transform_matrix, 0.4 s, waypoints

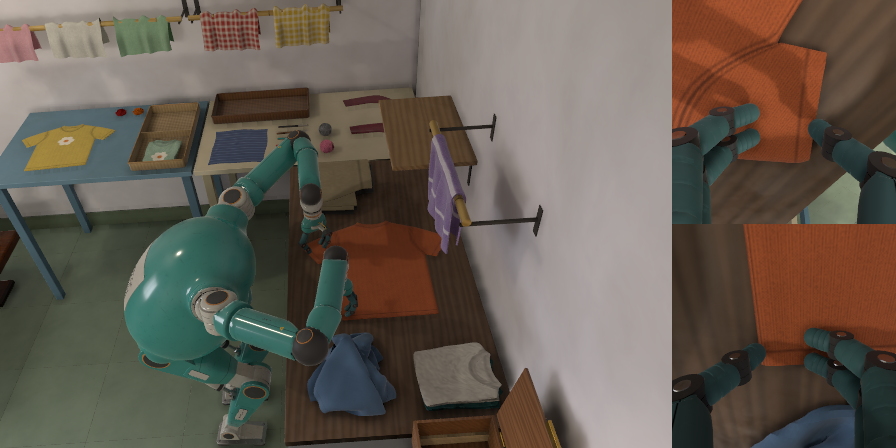R 442 -129 804, 0 0 -100, 100 1 0, 31, tips 0 -24 145, 12 24 146, -12 24 146. L 373 161 808, 0 0 -100, -84 -55 0, 39, tips 0 29 145, 12 -28 146, -12 -28 146. Base. Camera 454 -1244 2170, 0 74 -67, 100 -4 -5
right matrix: -0.013 1.000 -0.002 0.442 1.000 0.013 0.001 -0.129 0.001 -0.002 -1.000 0.804; gripper: 0.031; thumb: 0.000 -0.024 0.145; index: 0.012 0.024 0.146; middle: -0.012 0.024 0.146
left matrix: 0.550 -0.835 0.001 0.373 -0.835 -0.550 -0.003 0.161 0.003 0.001 -1.000 0.808; gripper: 0.039; thumb: 0.000 0.029 0.145; index: 0.012 -0.028 0.146; middle: -0.012 -0.028 0.146
base: 0.000 0.000 0.000

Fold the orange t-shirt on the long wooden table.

right matrix: -0.013 1.000 -0.001 0.442 1.000 0.013 0.002 -0.129 0.002 -0.001 -1.000 0.801; gripper: 0.033; thumb: 0.000 -0.026 0.146; index: 0.012 0.025 0.147; middle: -0.012 0.025 0.147
left matrix: 0.550 -0.835 0.002 0.372 -0.835 -0.550 -0.003 0.161 0.004 0.000 -1.000 0.805; gripper: 0.040
